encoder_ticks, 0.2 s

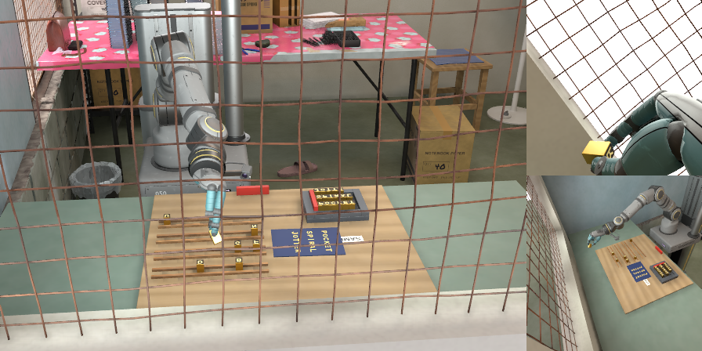R joints -3 37 11 74 59 -16 -69, 739 98 196, 64 -8 -77, 77 10 63, 4, tips 13 27 104, 13 50 105, 6 37 53. Torso joints 485. Base. Camera 1624 114 743, -89 7 -45, 8 100 -1
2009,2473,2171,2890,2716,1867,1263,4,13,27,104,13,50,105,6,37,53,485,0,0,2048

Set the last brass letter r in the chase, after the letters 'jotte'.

2028,2464,2184,2920,2598,1887,1378,0,14,39,101,15,38,101,5,37,53,485,0,0,2048
